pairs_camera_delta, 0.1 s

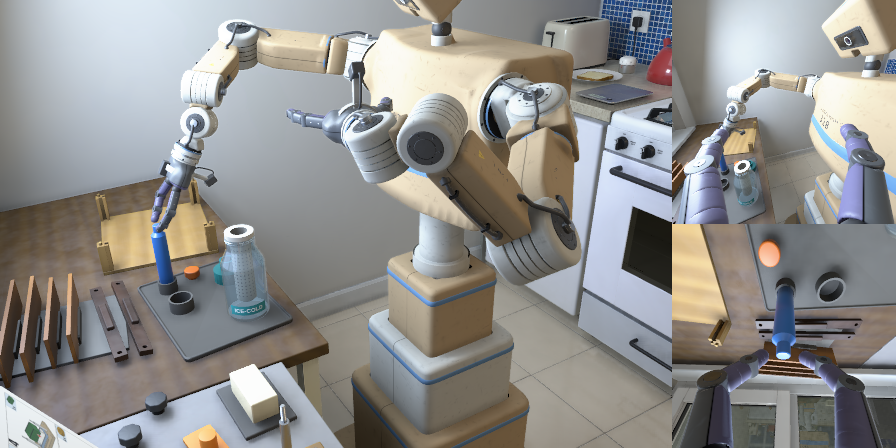R -389 -6 1376, -43 88 19, 44 39 -81, 35, tips 0 -26 146, 0 25 147. L 6 -178 970, -19 -37 91, 98 -15 15, 126, tips 0 75 146, 0 -74 147. Base. Camera 773, -4 -89 -45

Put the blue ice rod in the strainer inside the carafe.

R: position x=-2 y=+7 z=+2 rotation rx=-0.4 ry=+0.1 rz=+0.0 grip=-8 thumb thumb_x=+0 thumb_y=+4 thumb_z=+0 index index_x=+0 index_y=-5 index_z=-1 | L: position x=+0 y=+0 z=+0 rotation rx=+0.0 ry=+0.0 rz=+0.1
